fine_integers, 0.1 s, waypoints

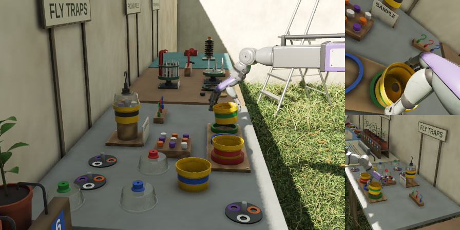R 670 -332 106, -12 5 -99, 93 -34 -13, 93, tips 15 -11 121, 21 105 118, 4 101 123, -12 99 120, -28 97 101. Base. Camera 832 1066 521, 3 -95 -30, -100 -4 0
66983,-33192,10603,-24786,-17425,1139,9310,1470,-1114,12140,2115,10537,11831,391,10093,12312,-1189,9883,11977,-2798,9655,10111,0,0,0

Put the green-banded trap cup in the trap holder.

67265,-33048,9581,-24866,-17438,1198,8486,1319,582,12343,1963,9435,12135,433,9626,12390,-1052,9470,12064,-2794,9667,10144,-67,58,1
